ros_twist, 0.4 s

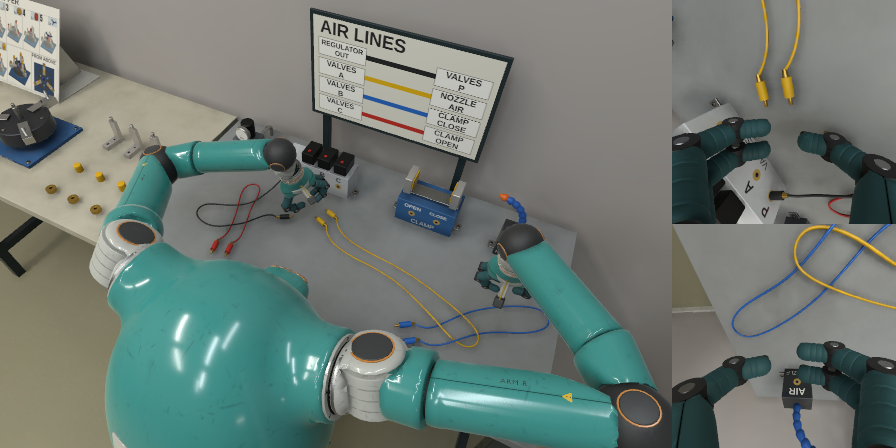R 409 -400 131, 31 -12 -94, 4 99 -11, 22, tips 0 -20 129, 12 19 131, -12 19 131. L 484 121 68, 35 -10 -93, -78 52 -34, 23, tips 0 21 129, 12 -20 130, -12 -19 130. Base. Camera -218 -293 943, 58 28 -76, 45 -89 2

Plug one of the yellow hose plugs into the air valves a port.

right_twist: {linear: {x: 0.000, y: 0.000, z: 0.000}, angular: {x: 0.00, y: 0.00, z: 0.00}}
right_gripper: {position: 0.022}
right_thumb: {thumb_x: 0.000, thumb_y: 0.000, thumb_z: 0.000}
right_index: {index_x: 0.000, index_y: 0.000, index_z: 0.000}
right_middle: {middle_x: 0.000, middle_y: 0.000, middle_z: 0.000}
left_twist: {linear: {x: -0.019, y: -0.061, z: -0.049}, angular: {x: -0.23, y: 0.06, z: 0.50}}
left_gripper: {position: 0.023}
left_thumb: {thumb_x: 0.000, thumb_y: 0.000, thumb_z: 0.000}
left_index: {index_x: 0.000, index_y: 0.000, index_z: 0.000}
left_middle: {middle_x: 0.000, middle_y: 0.000, middle_z: 0.000}
cmd_vel: {linear: {x: 0.000, y: 0.000}, angular: {z: 0.000}}
